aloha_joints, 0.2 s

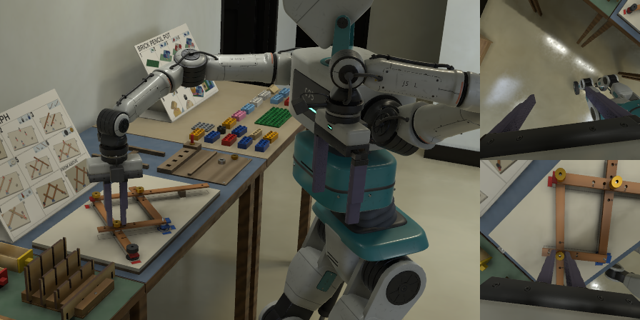R joints 93 14 -111 55 105 -75 131, 593 -133 60, 0 0 -100, -100 4 0, 22. L joints 24 120 -1 119 126 -97 24, 281 403 321, 0 0 -100, 0 -100 0, 128. Torso joints 336. Base. Camera 924 1537 942, -34 -86 -39, -94 35 4
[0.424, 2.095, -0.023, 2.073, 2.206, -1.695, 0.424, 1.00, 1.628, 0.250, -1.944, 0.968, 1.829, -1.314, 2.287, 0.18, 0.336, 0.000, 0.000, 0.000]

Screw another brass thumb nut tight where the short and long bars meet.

[0.423, 2.095, -0.022, 2.073, 2.206, -1.694, 0.424, 1.00, 1.626, 0.247, -1.942, 0.959, 1.830, -1.315, 2.570, 0.00, 0.336, 0.000, 0.000, 0.000]
